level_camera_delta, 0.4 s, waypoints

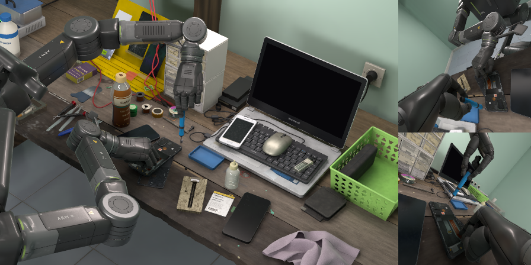R -52 1246 1375, 40 91 13, 90 -42 12, 0, tips 21 44 80, 18 48 125, 6 44 75, -10 40 66, -22 39 60. L 32 1121 1466, 5 100 -6, 16 5 99, 3, tips 15 -34 124, 16 -58 126, 7 -45 62, -10 -43 56, -22 -42 51. Camera 1264, 4 63 77, 100 -7 0

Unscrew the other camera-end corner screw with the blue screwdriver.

R501500499500500500500t500500500i500500500m500500500r500500500l500500500 L501502499500500500497t502486496i502514495m500501501r500500500l500500500
